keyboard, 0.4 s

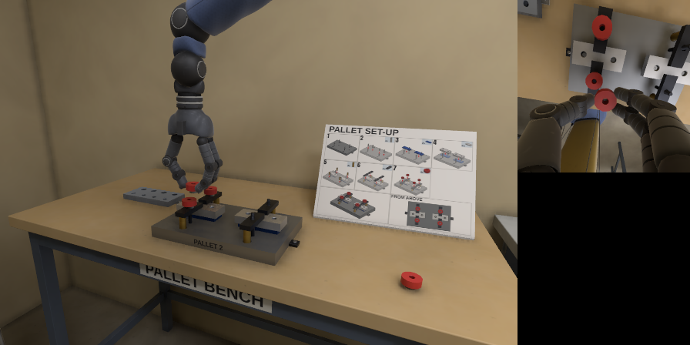R -160 227 744, -1 100 0, 96 1 -28, 29, tips 0 -26 176, 15 26 178, -15 25 178. Base. Camera 1239, 0 26 97, 100 -1 0

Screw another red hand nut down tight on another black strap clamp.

> d84 r8 s26 q24 l1 x15
